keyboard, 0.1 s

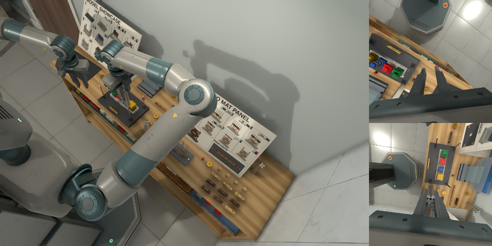R -181 888 562, 1 100 0, 64 0 77, 20. L -419 1005 688, 0 100 -1, -100 0 -1, 28. Base. Camera 1141, 8 89 44, 100 -9 0

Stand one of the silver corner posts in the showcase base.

R> x5
